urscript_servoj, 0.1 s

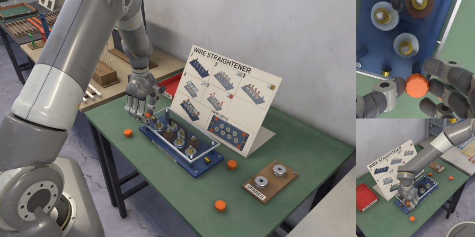R joints -27 43 26 96 -39 55 -155, 457 424 93, 0 0 -100, -91 -42 0, 27, tips 0 -24 176, 30 18 176, 0 26 179, -30 17 176. Torso joints 768. Base. Camera 161 -420 725, 37 71 -60, 88 -48 -4
servoj([-0.4779, 0.7499, 0.4588, 1.6755, -0.6737, 0.9520, -2.7061])
rq_move(210)
set_thumb([0.000, -0.024, 0.176])
set_index([0.030, 0.018, 0.176])
set_middle([0.000, 0.026, 0.179])
set_ring([-0.030, 0.017, 0.176])
set_torso([0.768])
set_base([0.000, 0.000, 0.0000])

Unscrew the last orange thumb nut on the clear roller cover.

servoj([-0.5116, 0.7366, 0.4181, 1.6838, -0.6434, 0.9387, -2.5311])
rq_move(214)
set_thumb([0.000, -0.025, 0.176])
set_index([0.030, 0.019, 0.176])
set_middle([0.000, 0.027, 0.179])
set_ring([-0.030, 0.018, 0.176])
